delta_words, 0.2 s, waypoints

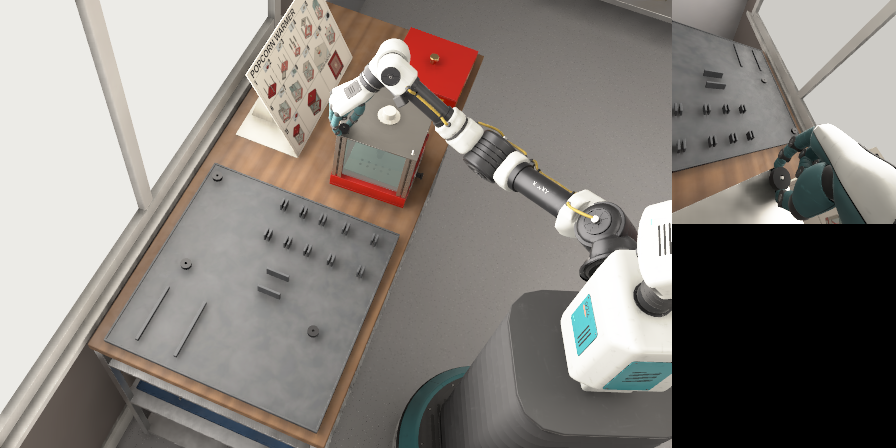R 127 1348 1084, -1 100 0, -93 -1 -35, 8, tips 6 31 124, 23 63 125, 6 45 69, -10 41 62, -22 41 56. Base. Camera 1583, 7 86 51, 100 -8 0

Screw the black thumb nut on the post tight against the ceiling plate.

R right 0 tipaway 0 close 8t511508498i494492497m500500499r500500500l500500500 B500500500
